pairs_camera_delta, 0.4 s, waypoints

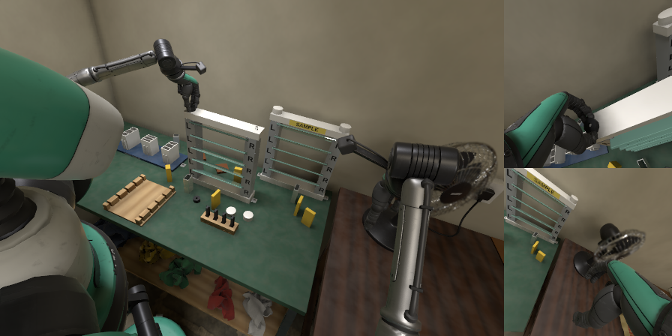R 263 96 506, -8 79 61, 64 -43 64, 66, tips 15 6 125, 23 87 126, 6 87 126, -10 40 66, -21 39 60. L -223 -226 870, -9 78 62, -25 58 -77, 21, tips 15 -29 124, 24 -65 125, 6 -64 124, -10 -43 56, -22 -42 50. Base. Camera 721, 10 -78 -62

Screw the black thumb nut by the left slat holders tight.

R: position x=+0 y=+0 z=+0 grip=-1 thumb thumb_x=+0 thumb_y=+0 thumb_z=+0 index index_x=+0 index_y=+0 index_z=+0 middle middle_x=+0 middle_y=+0 middle_z=+0 ring ring_x=+0 ring_y=+0 ring_z=-1 little little_x=+0 little_y=+0 little_z=+0 | L: position x=+1 y=+0 z=+0 rotation rx=+0.3 ry=-1.1 rz=-1.0 grip=-15 thumb thumb_x=+1 thumb_y=-15 thumb_z=-4 index index_x=-1 index_y=+8 index_z=-2 middle middle_x=+0 middle_y=+6 middle_z=-2 ring ring_x=+0 ring_y=+0 ring_z=+0 little little_x=+1 little_y=+0 little_z=+1 | base forward=+0 left=+0 turn_left=+0.0
